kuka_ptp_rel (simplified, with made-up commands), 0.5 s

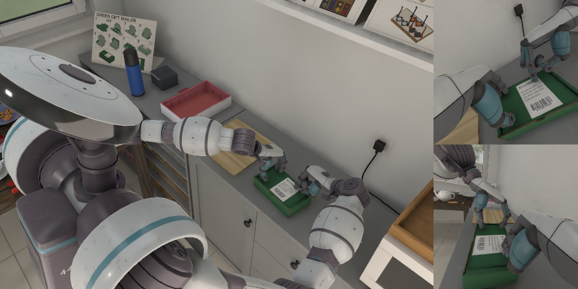R joints 47 18 -27 68 86 -73 -45, 729 -38 873, -23 45 -86, 47 82 31, 0, tips 30 55 100, 25 64 155, 9 54 93. L joints 54 38 -62 103 24 -65 59, 705 80 876, 5 -11 -99, -100 7 -6, 56, tips 21 -19 153, 30 -96 155, 6 -96 154. Torso joints 549. Base. Camera -77 -515 1958, 46 56 -69, 77 -64 -1

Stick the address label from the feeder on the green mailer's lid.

R: PTP_REL {A1 -5.63, A2 3.19, A3 -0.72, A4 10.31, A5 -0.26, A6 2.14, A7 4.50}
R: SET_index({index_x 0.9, index_y -3.4, index_z -1.5})
L: PTP_REL {A1 0.07, A2 0.01, A3 0.04, A4 0.02, A5 0.03, A6 -0.02, A7 -0.02}
L: GRIP(54.0)
L: SET_middle({middle_x -0.4, middle_y -0.1, middle_z 1.3})
